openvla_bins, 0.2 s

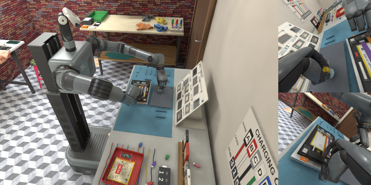R -14 48 1333, 3 70 72, 33 -68 65, 14, tips 17 25 108, 26 68 109, 6 44 75, -13 40 67. L 166 -42 1408, 1 79 62, -30 -59 75, 14, tips 16 -29 123, 25 -59 125, 6 -59 125, -14 -43 56. Base. Camera 950, -1 -76 -65

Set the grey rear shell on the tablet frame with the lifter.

128 120 120 128 128 128 38 128 128 128 128 128 128 128 128 128 128 128 128 128 128 128 128 128 128 0 128 128 128 128 128 128 128 128 128 128 128 128 128 128 128
